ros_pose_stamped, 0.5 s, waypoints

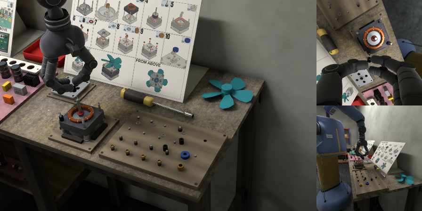R 594 70 92, -1 -1 -100, -90 -44 1, 2, tips 0 -14 158, 15 12 161, -15 9 159. Camera 787 -917 766, 2 79 -62, 99 -9 -7
pose: {position: {x: 0.5935, y: 0.0699, z: 0.0919}, orientation: {x: 0.848, y: -0.530, z: -0.003, w: 0.005}}
gripper: {position: 0.0021}
thumb: {thumb_x: 0.0000, thumb_y: -0.0138, thumb_z: 0.1584}
index: {index_x: 0.0152, index_y: 0.0123, index_z: 0.1609}
middle: {middle_x: -0.0152, middle_y: 0.0094, middle_z: 0.1594}

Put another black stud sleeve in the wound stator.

pose: {position: {x: 0.5934, y: 0.0693, z: 0.0893}, orientation: {x: 0.848, y: -0.529, z: -0.004, w: 0.004}}
gripper: {position: 0.0000}
thumb: {thumb_x: 0.0000, thumb_y: -0.0118, thumb_z: 0.1584}
index: {index_x: 0.0152, index_y: 0.0091, index_z: 0.1593}
middle: {middle_x: -0.0152, middle_y: 0.0101, middle_z: 0.1598}
